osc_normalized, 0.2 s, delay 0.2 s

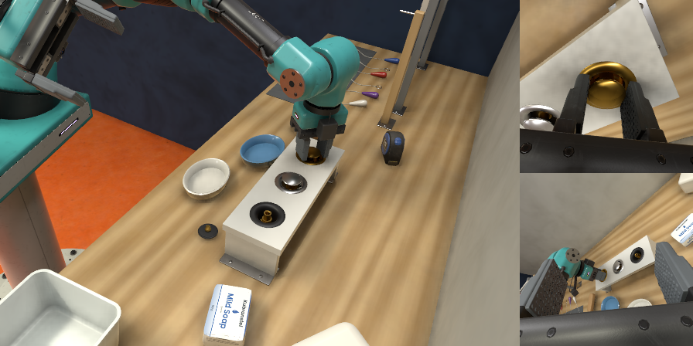R 522 -249 364, 96 -2 -26, -19 -74 -64, 94. L 799 33 98, 0 0 -100, 84 54 0, 36. Camera 827 -682 612, -14 75 -64, 97 25 8

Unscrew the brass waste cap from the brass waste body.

[0.000, 0.000, 0.000, 0.000, 0.000, 0.000, -1.00, -0.004, 0.001, 0.001, 0.000, 0.000, 0.634, 0.36]
